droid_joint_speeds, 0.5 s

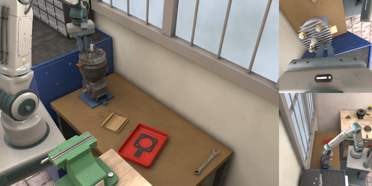R joints -17 11 18 112 -4 58 134, 416 230 281, 0 1 -100, -99 13 0, 12. Torso joints 501. Base. Camera -38 -881 943, 45 65 -61, 83 -56 2

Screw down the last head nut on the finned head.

[0.03, 0.00, 0.03, 0.00, -0.01, 0.00, 0.04, 0.80, 0.000, 0.000, 0.000, 0.000]
